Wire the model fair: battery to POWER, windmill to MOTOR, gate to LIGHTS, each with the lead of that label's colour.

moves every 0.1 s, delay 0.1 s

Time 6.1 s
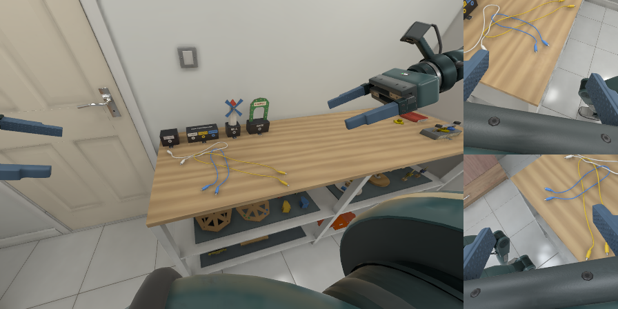C539 R559537333417554514521506598110e622562277 L417545309571552547549511414110e376571232 E478539

hold
B502499505
B506498516
B513496532
B519494547
B524493559
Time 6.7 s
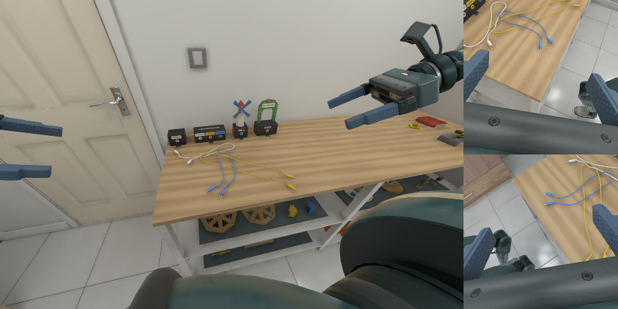C539 R559537333417554514521506598110e622562278 L417544309571552547549511414110e376571232 E478539

B526492566
B528492569
B527492568
B525493563
B521493555
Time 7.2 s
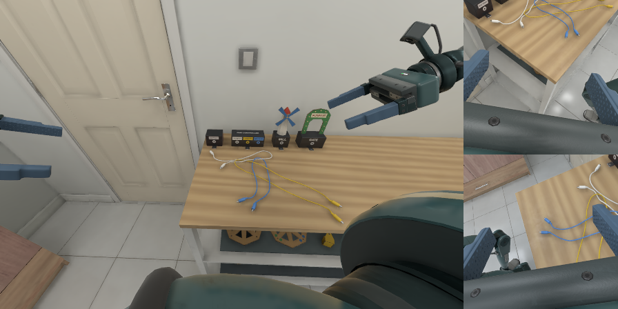C539 R559538333417554514521506598110e622562277 L417545309571552547549511414110e376571232 E478539

B516495542
B511497527
B505499511
hold
hold
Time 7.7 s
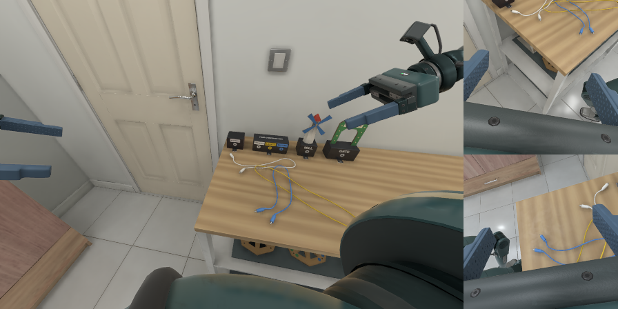C539 R559537333417554514521506598110e622562277 L417545309571552547549511414110e376571232 E478539

hold
hold
E498500
E481500
E452501
E420501
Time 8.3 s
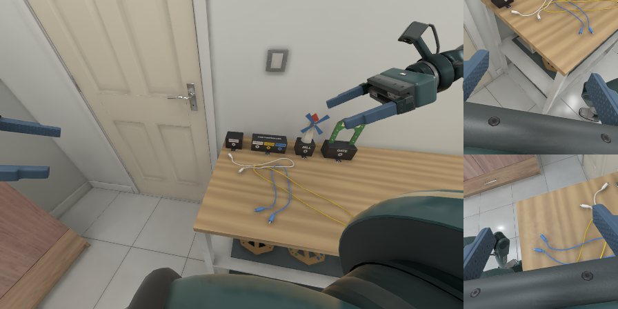C539 R555537335417554511517506598110e620562282 L414545306569552550552511416110e376571228 E476539

E398501
E396501
E415501
E447501
hold
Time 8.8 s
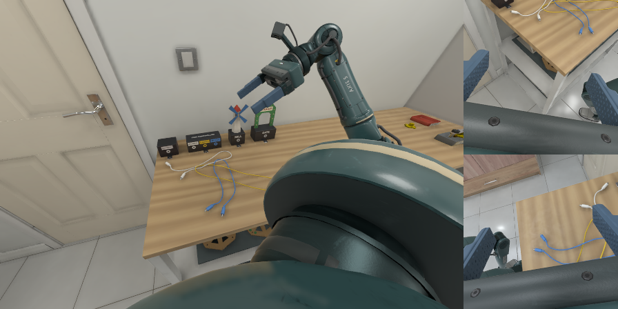C539 R499537349421554471469506595110e581562332 L388544257538552577586511450110e391571170 E448539

hold
hold
hold
hold
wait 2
Re495505502
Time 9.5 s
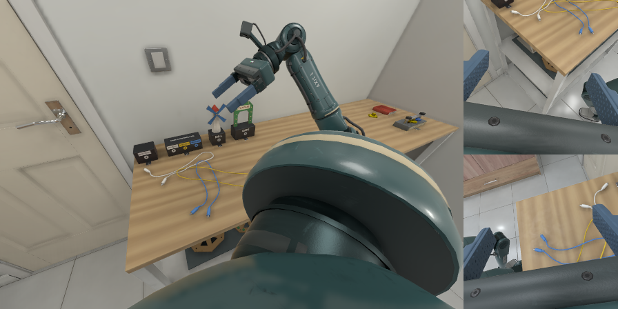C539 R492537349423554466464506593110e575562337 L386544251534552579588511455110e394571164 E445539

Re490509504
Re488511505
Re488510505
R501500500e487511505
Re485511505
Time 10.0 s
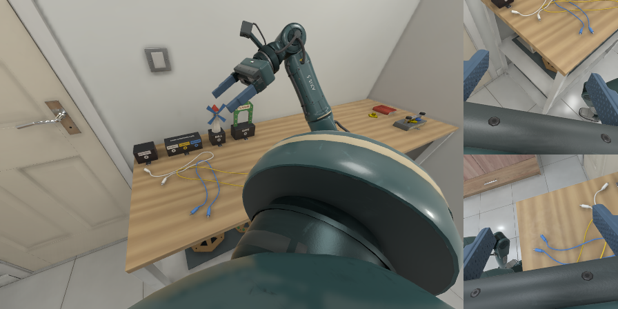C539 R492537349423554466464506593110e569567339 L386544251534552579588511455110e394571164 E445539

Re485510505
hold
hold
hold
R496503500500499500460
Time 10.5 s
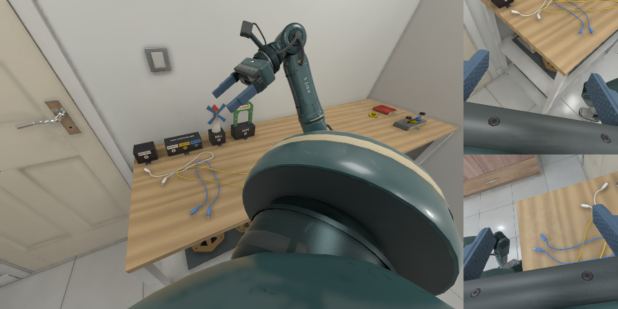C539 R492537349423554466464506593110e565570340 L386544251534552579588511455110e394571164 E445539

R492508500501497499460
R486515499501493498460
R482521498502490497460
R475527498503486496460
R470531498504484495466e496481510
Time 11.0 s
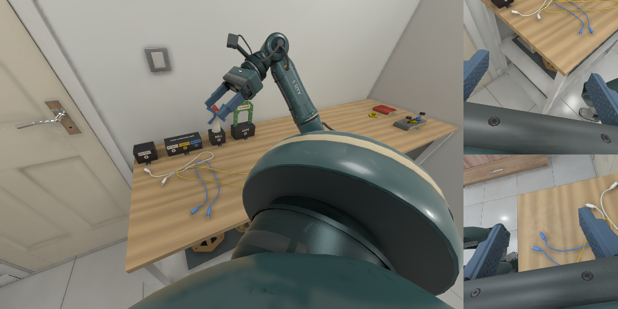C539 R484546348432558456450505586072e565567342 L386544251534552579588511455110e394571164 E445539

R473528499504486496500e497477510
R478523500503489497500e502471508
R480521501503491498500e499472508
R481521503503492498500e486493509
R479522503503491498500e471513511
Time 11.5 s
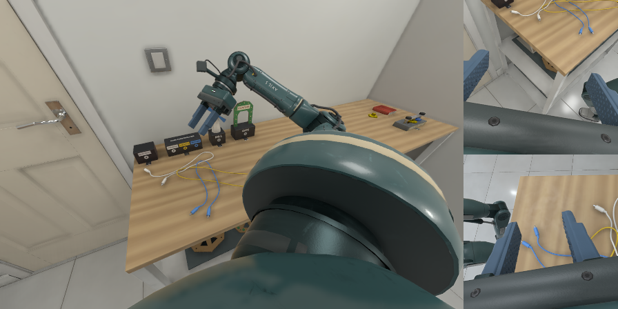C539 R471560348446565447433504574047e562556347 L386544251534552579588511455110e394571164 E445539

R476524502503489498500e461522511
R473527503504488498500
R469532504505486498500
R466536504505485497500
R464538505506484497500e451506504
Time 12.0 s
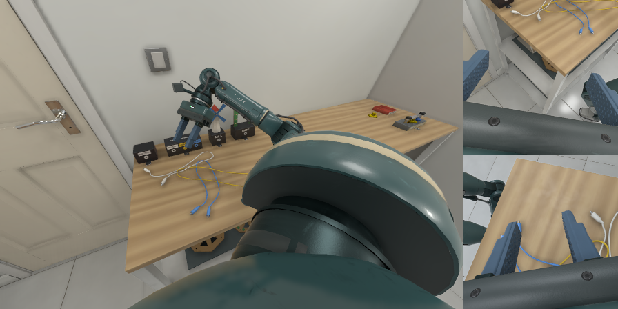C539 R456576350463571440416503555047e537567351 L386544251534552579588511455110e394571164 E445539

R465538506506484498500e455498503
R467538507506484499500e455496501
R468540508506484499500e454495498
R468541509507484499500
R472539509507485499500
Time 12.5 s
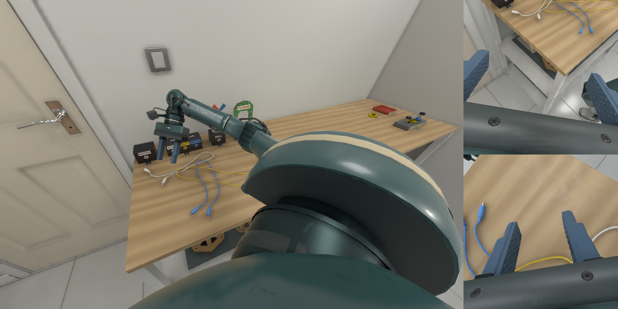C539 R438597353484578440404501527047e512565351 L386544251534552579588511455110e394571164 E445539

R478537508506487500500
R485531506504491500500
R491523504
R495514502
R498507501
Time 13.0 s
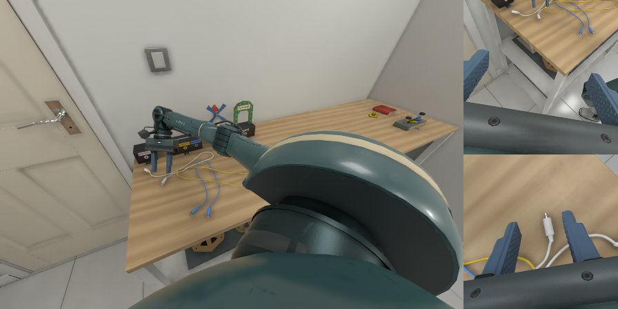C539 R430611356493582443401500513047e497565346 L386544251534552579588511455110e394571164 E445539

hold
R500500500
hold
R500502500500500501474
R499508500500499501500
R499513499
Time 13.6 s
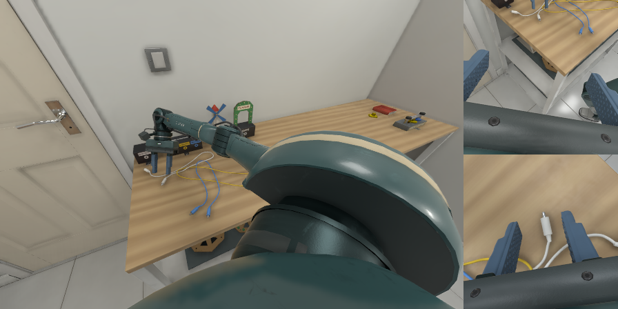C539 R430612356492582443401500513037e496565345 L386544251534552579588511455110e394571164 E445539

R498514499500499500500
R499514499500499500500
R500513500
R500511500
R500509500
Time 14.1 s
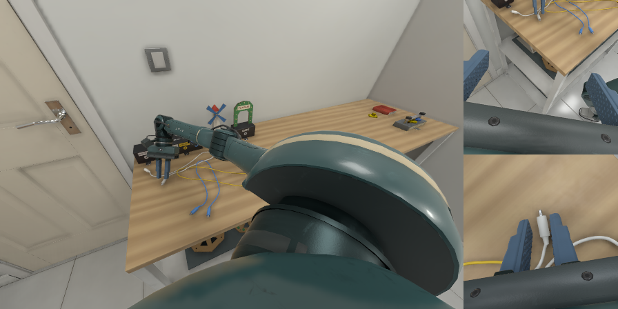C539 R429620355493582443401500511021e494567343 L386544251534552579588511455110e394571164 E445539

R500508500
R500506500
R500504500
hold
hold
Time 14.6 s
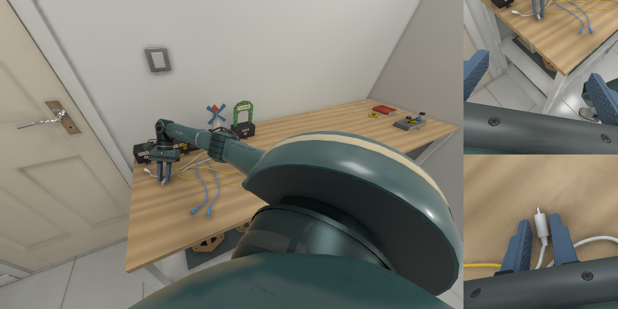C539 R429623355493582443401500511021e494568343 L386544251534552579588511455110e394571164 E445539

hold
R500502500
R500504500
hold
hold
hold
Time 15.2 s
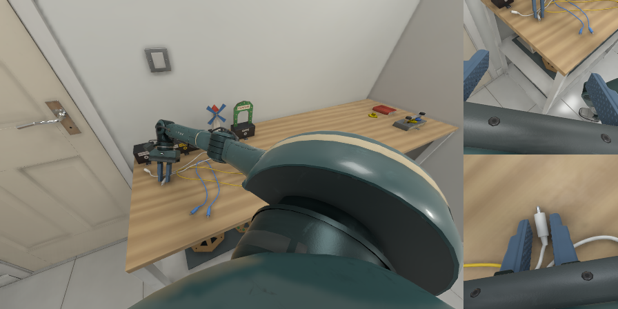C539 R429623355493582443401499511021e493568343 L386544251534552579588511455110e394571164 E445539

R500502500
R499501500501499499478
hold
hold
R500500500
hold
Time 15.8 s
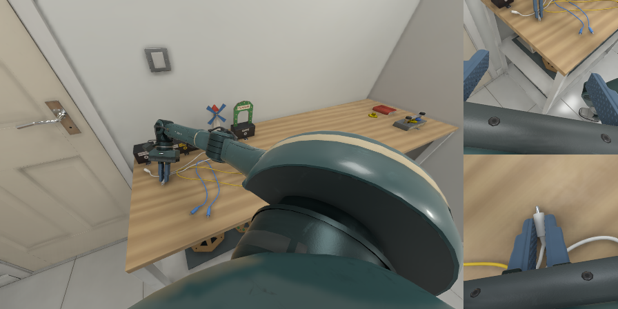C539 R429623355494582443401500510011e492567342 L386544251534552579588511455110e394571164 E445539

hold
R500495500
R500490501500501500500
R500488503500504500500
R501489504500509500500
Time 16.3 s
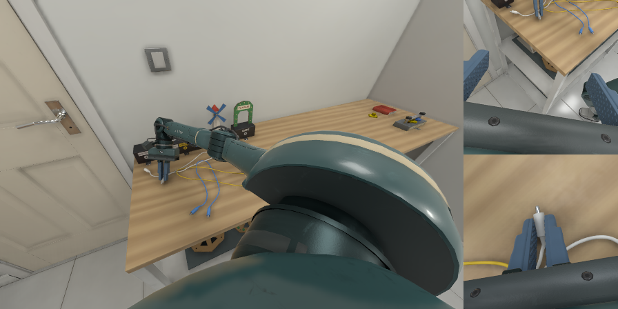C539 R429620356493582444401500513011e494567344 L386544251534552579588511455110e394571164 E445539

R501489505499514500500
R502490506499517500500
R502491506500519500500
R502493506500519500500
R501494507500519501500
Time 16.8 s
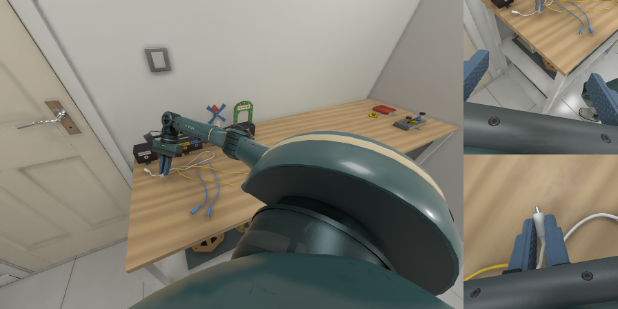C539 R430615359476582448410501543011e507569348 L386544251534552579588511455110e394571164 E445539

R501495508500519501500
R502495507500519500500
R502495507499519500500
R502496508499519500500
R502497508500519500500
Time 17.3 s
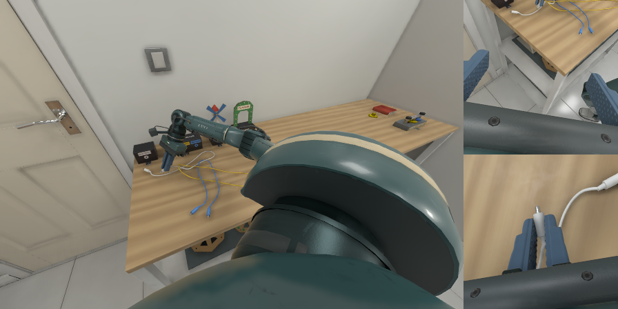C539 R431612363459582460431501572011e520571350 L386544251534552579588511455110e394571164 E445539

R502497507500519500500
R502497507500519501500
R502498508500519501500
R502498508500519500500
R502498508500519500500
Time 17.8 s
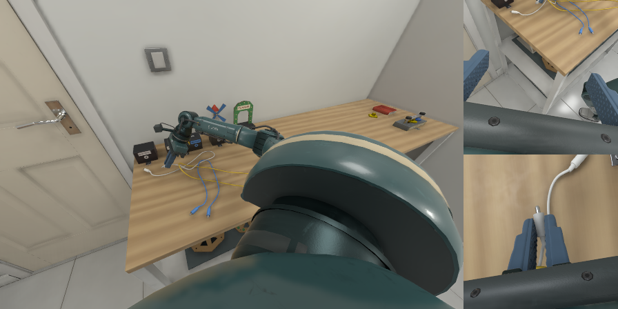C539 R432611367448582477461500592011e530571350 L386544251534552579588511455110e394571164 E445539

R501498508500518500500
R502499508500518500500
R502499508500519500500e509502498
R502499508500519500500e508502498
R501500508500519500500
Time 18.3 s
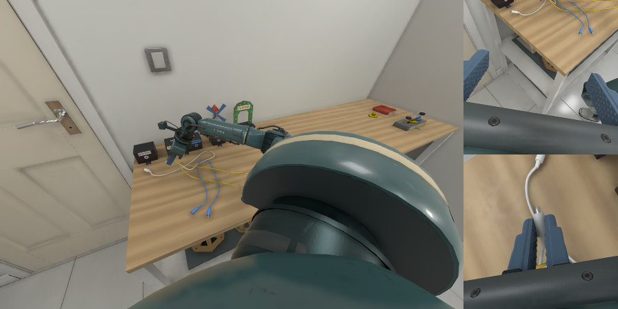C539 R433611372443582497495500600011e536571350 L386544251534552579588511455110e394571164 E445539

R502500509500519500500
R502500509500519500500
R502500508500519500500
R502500508499519500500
R501500508499519500500
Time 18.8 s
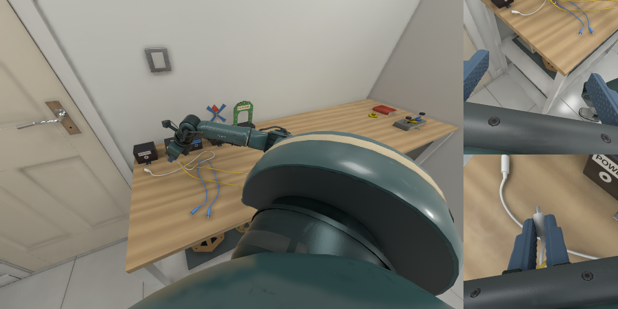C539 R434611376446582517530500595011e537571350 L386544251534552579588511455110e394571164 E445539

R501501509500519500500
R501501508500519500500
R501501508500519500500
R501502509500519500500
R501502509500519500500
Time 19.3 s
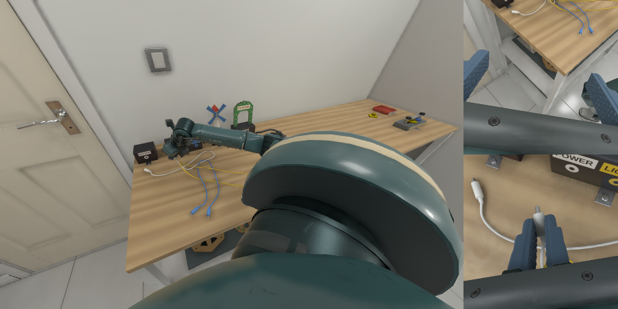C539 R434611381455583535562500578011e533574349 L386544251534552579588511455110e394571164 E445539

R501503509500520500500
R501503509500520500500
R501504509500519500500
R500505509500518500500
R499505509500516500500
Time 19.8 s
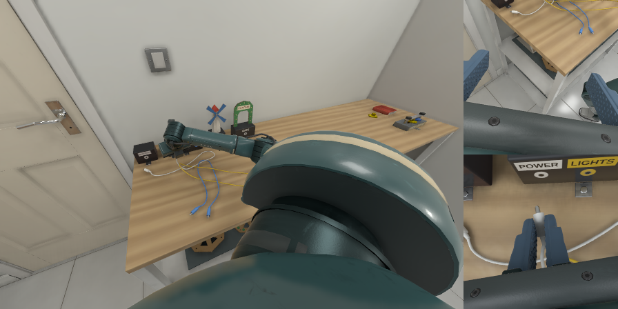C539 R435613386471583548586500552011e525577347 L386544251534552579588511455110e394571164 E445539

R500506508500514500500
R500508508500509500500
R498510508
hold
R499502501
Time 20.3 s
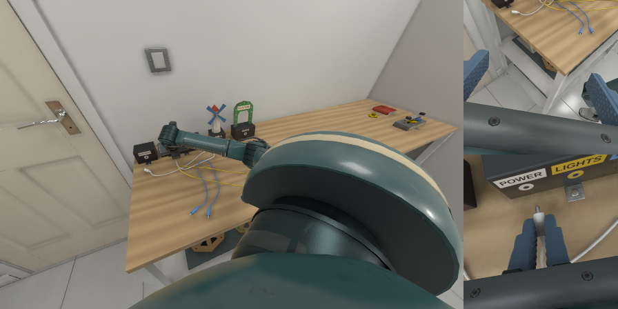C539 R434617390478583552592500539011e520579346 L386544251534552579588511455110e394571164 E445539

hold
hold
hold
R498500502
R497500503
R495500503
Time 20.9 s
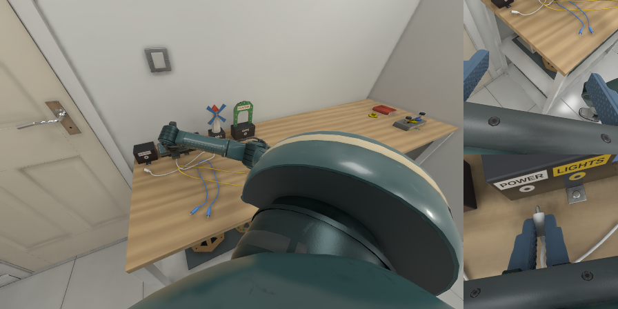C539 R434617390478583552592500539011e519579346 L386544251534552579588511455110e394571164 E445539

R495500504
R496501504
R496501504501500500500
R496500504
R496500504
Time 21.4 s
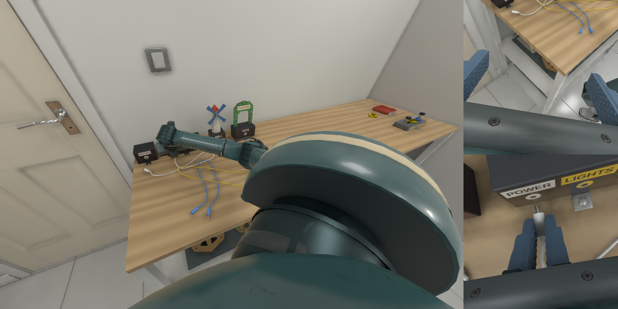C539 R431618393478582552592500539011e516579345 L386544251534552579588511455110e394571164 E445539

R497500504
R498500505
R499499505
R499500504
R498500504
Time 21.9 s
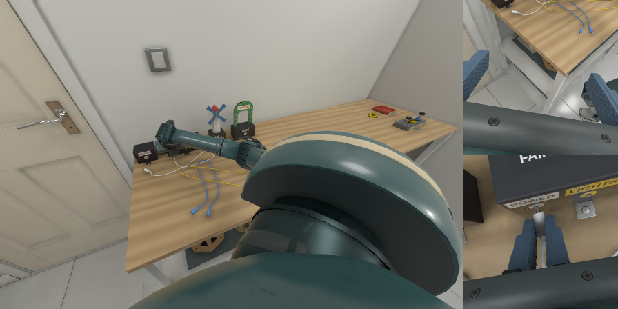C539 R430618395478582552592500539011e515578346 L386544251534552579588511455110e394571164 E445539

R498500505
R497500506
R497499508
R497499509
R496500510
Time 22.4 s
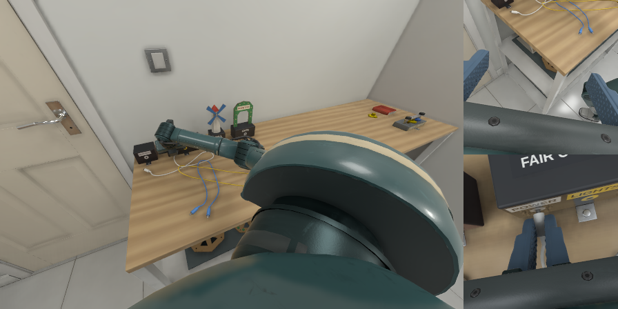C539 R429618396478583551592500540011e513577346 L386544251534552579588511455110e394571164 E445539

R496500511
hold
hold
R500500503
R501500500
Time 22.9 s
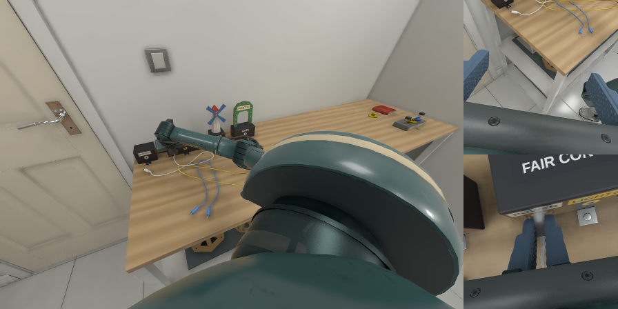C539 R429618396478583551592500540011e513577345 L386544251534552579588511455110e394571164 E445539

R501500499
hold
hold
R501500499500500500513
hold
hold
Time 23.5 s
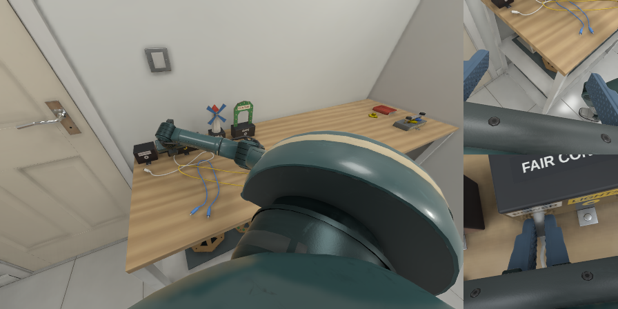C539 R429618396477582552592500540017e514578345 L386544251534552579588511455110e394571164 E445539

hold
hold
hold
R500494497
R500488494500499500516
R496484490500495500500
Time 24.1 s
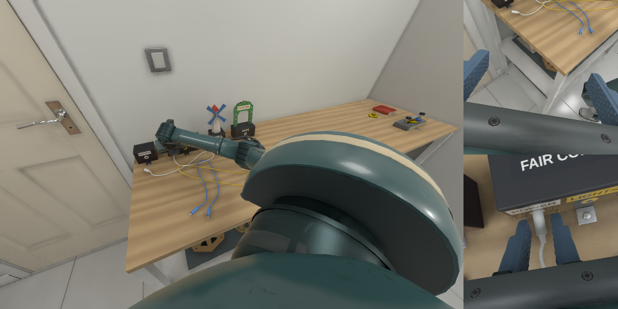C539 R430616395477582552592500540024e514577346 L386544251534552579588511455110e394571164 E445539

R490484485500490500500
R484486482501486500500
R480489481501483500500
R478493481501482501500
R477496481501482501500
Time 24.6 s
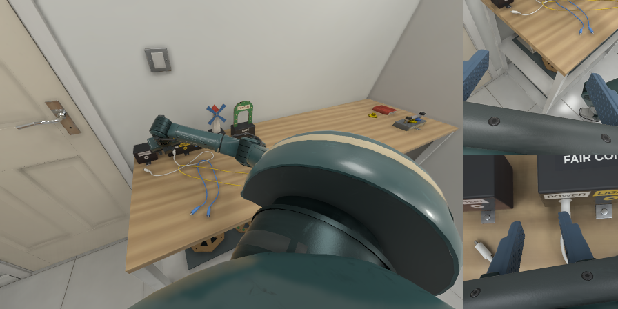C539 R422609387466582546580500560040e514576347 L386544251534552579588511455110e394571164 E445539

R477499481501483501500
R477501482500483501500
R477504481500482500500
R479506482501483500500
R483509484501485501500
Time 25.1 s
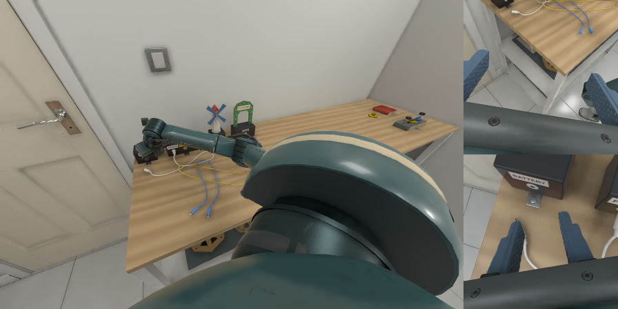C539 R410609377451581533556500583040e510576346 L386544251534552579588511455110e394571164 E445539

R487511487500487501500
R492512492500492500500
R496512496500496500500
R498508498
R500503499
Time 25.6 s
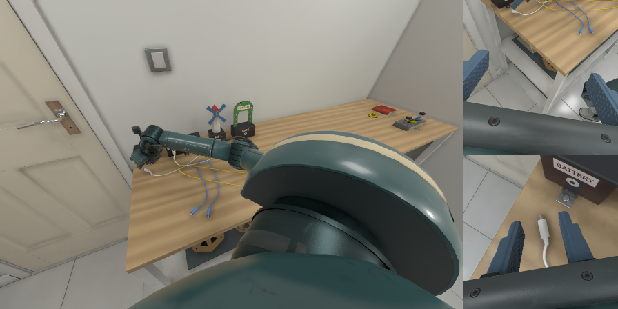C539 R405615372446580525542500591040e508578344 L386544251534552579588511455110e394571164 E445539

hold
hold
R499500500500502500500
R497500499500505500508
R495500497500508500500
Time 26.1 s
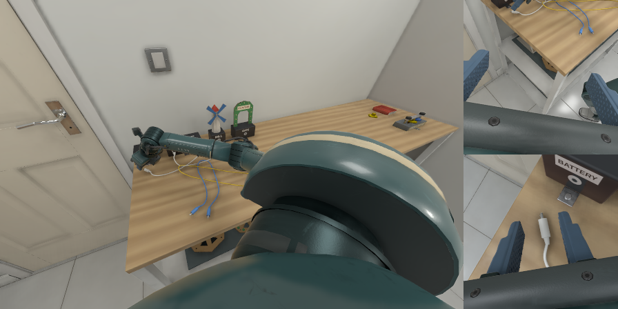C539 R404615371446580526544500590040e507578344 L386544251534552579588511455110e394571164 E445539

R494500497500510500500
R492500496500513501500
R490500495500516500500
R489500494500516500500
R489499493500516500500e478497492
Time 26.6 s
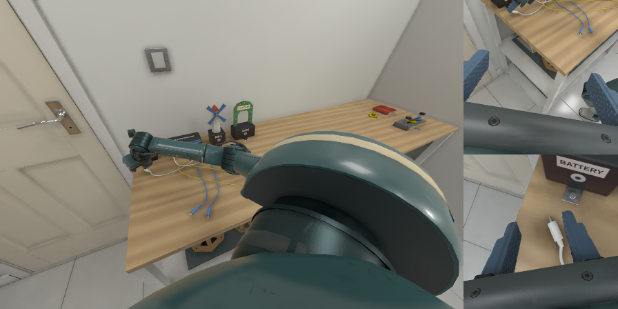C539 R400615369454580538563500577048e499579340 L386544251534552579588511455110e394571164 E445539

R489500493500516500500e478492493
R489500494500516500500e477489493
R489500494499516500500e476488492
R490500494499516500500e476487491
R491500495500514500500e478487491
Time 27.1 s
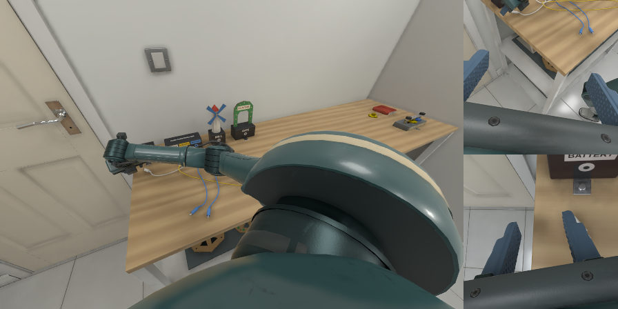C539 R394615366467580550584500555048e486573335 L386544251534552579588511455110e394571164 E445539

R493500496500512500500e481488492
R495500497500509500500e486490494
R496500498500506500500e491492496
hold
hold
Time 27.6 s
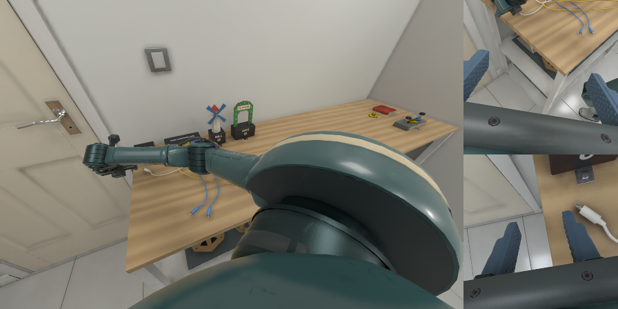C539 R391615364477580555592500539048e479569333 L386544251534552579588511455110e394571164 E445539

hold
hold
hold
R501500501500498500492
R503499502500496500500e508497508
R505499503500492500500e513495513
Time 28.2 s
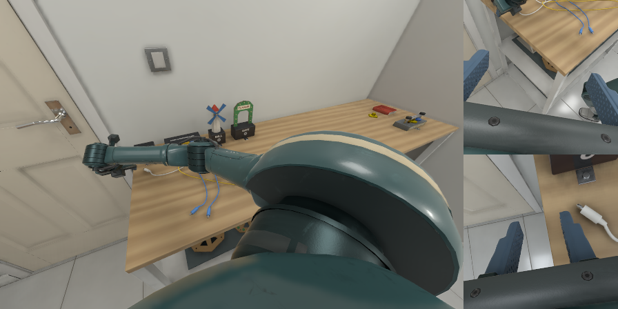C539 R392615364475580554591500542040e481568334 L386544251534552579588511455110e394571164 E445539

R506498503500489500500e517496515
R508497504500487500500
R510497505500484500500
R512496506500483500500
R512497506500484500500
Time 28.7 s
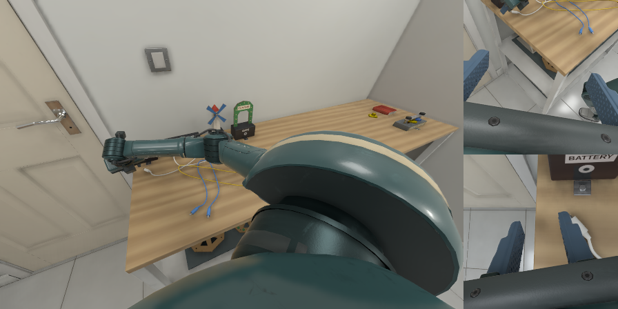C539 R396613367462580546577500564040e493567343 L386544251534552579588511455110e394571164 E445539

R511497506500484500500
R511497506500483500500
R511498506500483500500
R510500506500484500500
R509502505500486500500
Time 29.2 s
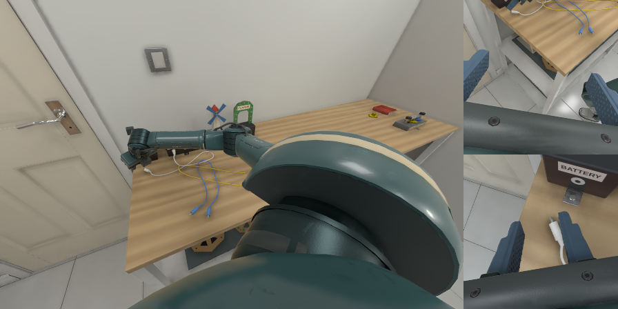C539 R402612370449580532553500584040e506566349 L386544251534552579588511455110e394571164 E445539

R507504504500488500500
R504506502500492500500
R503507502500496500500
R501505501500498500500
hold
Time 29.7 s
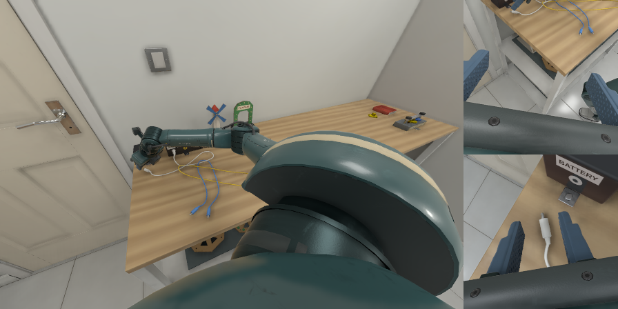C539 R405615372445580525542500591040e510566350 L386544251534552579588511455110e394571164 E445539

hold
hold
R499500499500502500500
R497500498500504500508
R495500497500507500500
R494500497500511500500
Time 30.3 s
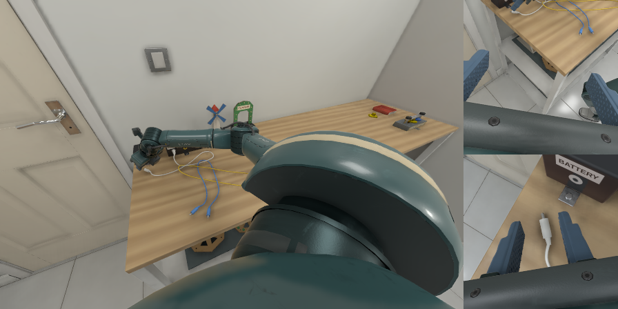C539 R404615371446580527545500589046e508567349 L386544251534552579588511455110e394571164 E445539

R492500496500514500500
R490500494500515500500
R489500494500516500500
R489500494500517500500
R489500494500517500500
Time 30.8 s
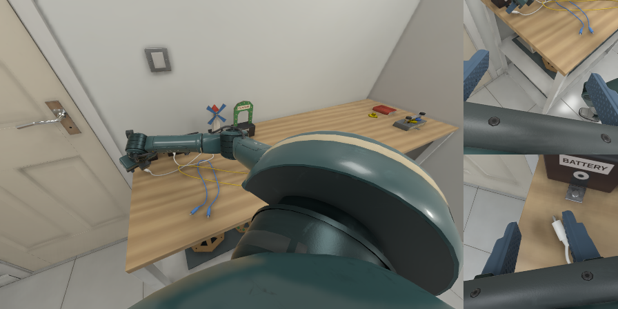C539 R399615368456580541568500574048e498568345 L386544251534552579588511455110e394571164 E445539

R489500493500516500500
R489500493500516500500
R489500494500516500500
R491500495500514500500
R493500496500512500500e480492489
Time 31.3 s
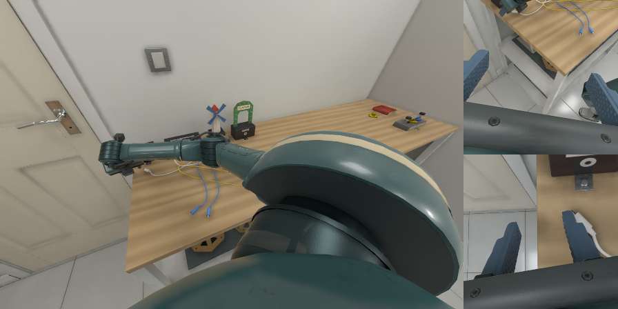C539 R393615365470580552587500550048e484568337 L386544251534552579588511455110e394571164 E445539

R495500497500509500500e485490493
R497499498500505500500e490492496
R498500499500502500500
hold
hold
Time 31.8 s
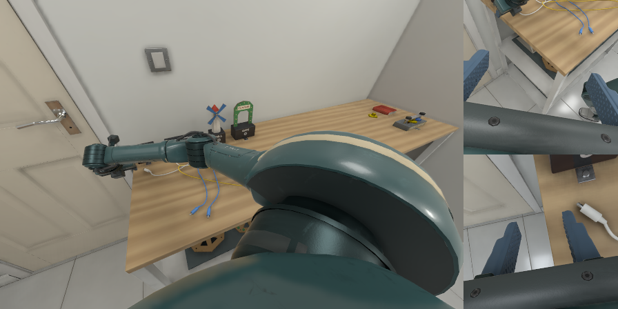C539 R391615364476580555592500540048e479565334 L386544251534552579588511455110e394571164 E445539

hold
R502500501500498500500
R503500501500496500500
R505499503500493500500
R506498504500489500500
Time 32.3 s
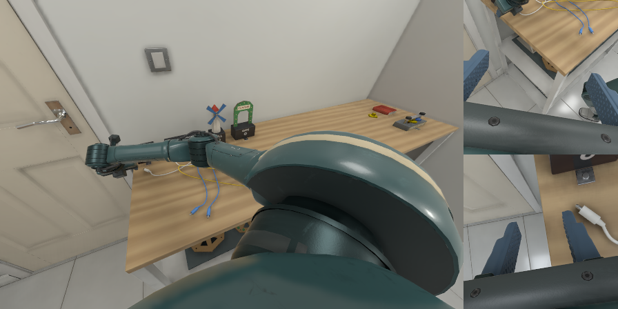C539 R392615364473580554589500545048e482565337 L386544251534552579588511455110e394571164 E445539

R509497505500486500500
R510497505499484500500
R511496506500483500500
R512496507500483500500
R512497506500484500500
